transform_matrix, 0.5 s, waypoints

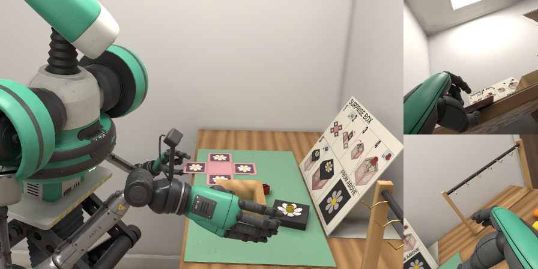R 507 -74 233, 44 80 -40, 88 -48 2, 96, tips 15 -12 123, 21 106 124, 4 106 125, -13 107 122, -28 104 102. L 162 461 6, 99 -10 -12, -12 -1 -99, 20, tips 15 -30 124, 15 -86 125, 6 -44 75, -10 -40 66, -21 -39 60. Camera 637 -757 654, -30 88 -37, 94 33 1
right matrix: 0.174 0.880 0.443 0.507 0.363 -0.475 0.802 -0.074 0.916 0.021 -0.402 0.233; gripper: 0.096; thumb: 0.015 -0.012 0.123; index: 0.021 0.106 0.124; middle: 0.004 0.106 0.125; ring: -0.013 0.107 0.122; little: -0.028 0.104 0.102
left matrix: -0.098 -0.119 0.988 0.162 -0.995 -0.011 -0.100 0.461 0.022 -0.993 -0.117 0.006; gripper: 0.020; thumb: 0.015 -0.030 0.124; index: 0.015 -0.086 0.125; middle: 0.006 -0.044 0.075; ring: -0.010 -0.040 0.066; little: -0.021 -0.039 0.060

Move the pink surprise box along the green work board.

right matrix: 0.174 0.879 0.443 0.507 0.363 -0.475 0.801 -0.074 0.915 0.021 -0.402 0.233
left matrix: -0.134 -0.037 0.990 0.163 -0.991 -0.001 -0.134 0.461 0.006 -0.999 -0.036 0.007; gripper: 0.009; thumb: 0.015 -0.033 0.124; index: 0.015 -0.069 0.125; middle: 0.006 -0.043 0.075; ring: -0.011 -0.040 0.066; little: -0.020 -0.039 0.060
